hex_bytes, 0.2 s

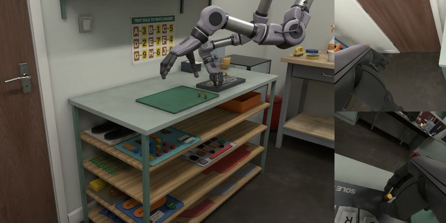R 311 495 1803, 9 100 -1, 47 -5 -88, 19, tips 15 29 124, 22 64 125, 5 63 125, -11 41 63, -27 38 57. L 48 256 1063, 0 100 0, 100 0 5, 96, tips 15 12 123, 26 -105 124, 5 -106 125, -16 -106 122, -40 -102 103. Base. Camera 1389, 0 35 94, 100 -1 0

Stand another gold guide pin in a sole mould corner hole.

800800800800800800CCC7F68108038008008008008008008027F5811800800800800800800800800800000800800800800800800800800800800800800800800800800800800
